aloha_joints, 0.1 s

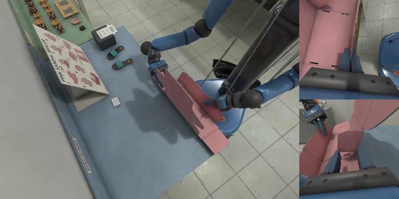R joints 17 13 75 73 -102 71, 509 -129 871, 7 96 -28, 98 -1 21, 48. L joints -6 -21 120 33 -73 85, 385 67 827, 36 -56 -74, -90 0 -44, 7. Torso joints 667. Base. Camera 823 232 1657, -21 -38 -90, -84 54 -3
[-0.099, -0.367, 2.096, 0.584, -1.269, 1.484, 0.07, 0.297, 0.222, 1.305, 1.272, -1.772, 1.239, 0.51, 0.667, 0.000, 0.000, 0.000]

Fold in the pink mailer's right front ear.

[-0.097, -0.361, 2.088, 0.591, -1.272, 1.480, 0.00, 0.317, 0.066, 1.605, 1.161, -1.759, 1.266, 0.51, 0.667, 0.000, 0.000, 0.000]
